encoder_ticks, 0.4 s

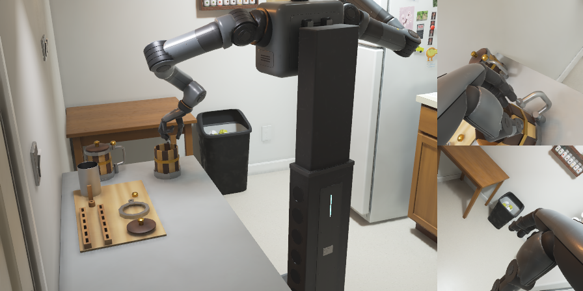R joints -29 61 57 134 80 -89 13, 369 -480 1342, 0 0 -100, 100 0 0, 96, tips 17 -13 122, 29 106 123, 6 107 125, -18 107 121. L joints 30 72 -63 108 -155 78 -63, 441 341 971, 3 2 -100, -53 -85 -3, 29, tips 17 -24 123, 26 -69 124, 6 -70 125, -13 -40 66. Torso joints 892. Base. Camera -1295 1072 1603, 82 -45 -34, -49 -87 -3
1714,2740,2695,3575,2961,1039,2195,96,17,-13,122,29,106,123,6,107,125,-18,107,121,2388,2864,1334,3281,290,2934,1334,29,17,-24,123,26,-69,124,6,-70,125,-13,-40,66,892,0,0,2048

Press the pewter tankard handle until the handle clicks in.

1713,2736,2701,3575,2964,1036,2191,96,17,-13,122,29,106,124,6,107,125,-18,107,121,2403,2910,1353,3326,350,2947,1309,32,17,-24,123,26,-73,125,6,-71,125,-13,-40,66,892,0,0,2048
